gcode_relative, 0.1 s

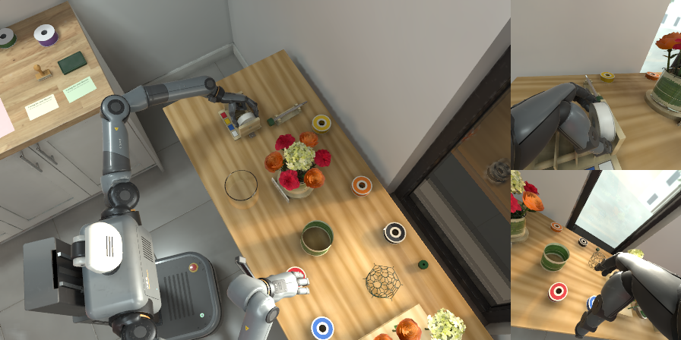R 524 -172 282, 0 0 -100, 100 0 0, 96, tips 17 -13 122, 29 106 123, 6 107 125, -18 107 121. L 557 511 67, 19 -65 -74, -96 -27 -1, 69, tips 17 -3 124, 27 -89 125, 6 -89 125, -14 -43 57. Base. Camera 466 -313 1558, 5 37 -93, 97 -23 -4

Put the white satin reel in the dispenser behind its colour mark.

T2 G91 G1 X0.6 Y0.7 Z-4.5 A0.0 B0.0 C0.0 S54.6
